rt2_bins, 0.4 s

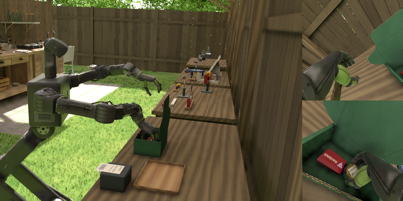R 579 -82 841, -1 -1 -100, 96 -29 -1, 44, tips 15 15 124, 21 73 125, 4 74 125, -12 68 121, -28 69 109. L 618 178 1081, 40 -13 -91, -87 28 -42, 44, tips 15 -17 124, 21 -76 125, 4 -76 125, -12 -77 122, -27 -79 109. Base. Camera 433 -1677 1514, 9 96 -25, 100 -8 5

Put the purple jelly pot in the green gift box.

0 128 128 134 128 128 128 120 128 112 130 129 138 130 128 136 129 128 133 129 128 132 128 128 128 128 128 128 128 138 128 128 128 128 128 128 128 128 128 128 128 128 128 128 128 128 128 128
